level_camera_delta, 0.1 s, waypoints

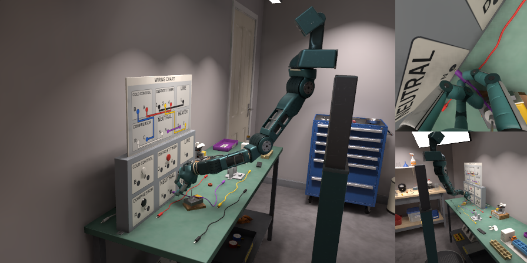R -84 600 1381, -50 84 20, 78 54 -32, 20, tips 0 30 106, 11 6 149, -12 7 149. Base. Camera 1504, 1 21 98, 100 -3 0

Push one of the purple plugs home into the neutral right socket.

R499500501500501500485t500500500i487494492m514493492 B500500500
